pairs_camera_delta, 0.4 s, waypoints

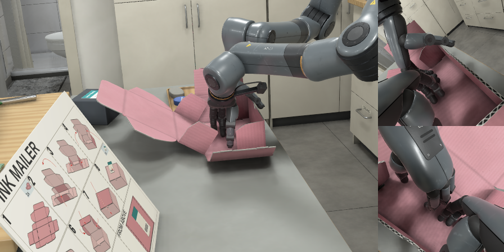R 143 -29 1497, 53 79 31, -84 52 12, 82, tips 16 -8 123, 27 90 125, 6 92 125, -17 95 121. L 100 26 1418, 6 94 35, 3 34 -94, 58, tips 16 -9 123, 27 -85 124, 6 -82 124, -16 -84 121. Base. Camera 1321, -7 -94 -35

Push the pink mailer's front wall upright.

R: position x=+3 y=+11 z=+6 rotation rx=+0.4 ry=+0.6 rz=-1.7 grip=-17 thumb thumb_x=+1 thumb_y=+16 thumb_z=+2 index index_x=+1 index_y=+12 index_z=-2 middle middle_x=+0 middle_y=+6 middle_z=+0 ring ring_x=+0 ring_y=+0 ring_z=+0 | L: position x=-3 y=-9 z=-7 rotation rx=-0.7 ry=-0.4 rz=-0.9 grip=-42 thumb thumb_x=+2 thumb_y=-34 thumb_z=-6 index index_x=-2 index_y=+19 index_z=-1 middle middle_x=+0 middle_y=+10 middle_z=-1 ring ring_x=+1 ring_y=+7 ring_z=+0 | base forward=+0 left=+0 turn_left=+0.0
